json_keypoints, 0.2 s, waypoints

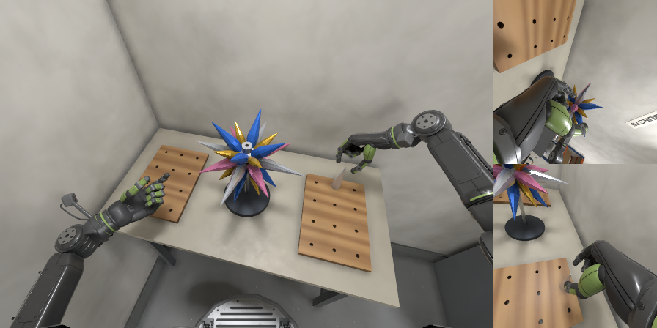R 518 -310 876, -23 27 -93, 77 64 0, 23, tips 15 21 124, 15 73 125, 7 44 74, -10 41 66, -21 39 59. L 415 229 948, 35 -72 60, -64 28 71, 40, tips 15 -9 124, 15 -84 125, 7 -43 74, -10 -40 66, -22 -39 59. Base. Head 0 52. Camera 97 0 1417, 62 0 -79, 0 -100 0
{"right": {"points": [545.3, -342.5, 988.4, 501.1, -323.9, 876.3, 534.1, -296.3, 876.2], "thumb": [14.9, 20.5, 124.2], "index": [15.1, 73.1, 125.2], "middle": [6.7, 44.0, 74.5], "ring": [-9.5, 40.7, 65.6], "little": [-21.0, 38.9, 59.2]}, "left": {"points": [373.2, 315.2, 876.1, 395.8, 237.1, 969.3, 434.4, 220.4, 926.7], "thumb": [15.3, -8.8, 123.8], "index": [15.2, -84.0, 125.1], "middle": [6.6, -43.3, 74.3], "ring": [-9.7, -40.1, 65.8], "little": [-21.5, -39.4, 59.0]}, "base": [0.0, 0.0, 0.000], "head": [0.000, 0.907]}

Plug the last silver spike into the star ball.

{"right": {"points": [545.4, -342.7, 951.8, 501.0, -324.0, 839.8, 534.2, -296.3, 839.6], "thumb": [14.3, 20.9, 124.2], "index": [14.7, 72.6, 125.2], "middle": [6.6, 44.2, 74.1], "ring": [-9.6, 40.7, 65.2], "little": [-21.0, 39.4, 58.4]}, "left": {"points": [373.4, 315.0, 876.1, 396.1, 236.8, 969.1, 434.5, 220.1, 926.6], "thumb": [15.2, -9.5, 123.7], "middle": [6.2, -42.8, 73.7], "ring": [-9.7, -40.0, 65.8], "little": [-21.3, -39.4, 58.8]}, "base": [0.0, 0.1, 0.000], "head": [0.000, 0.909]}
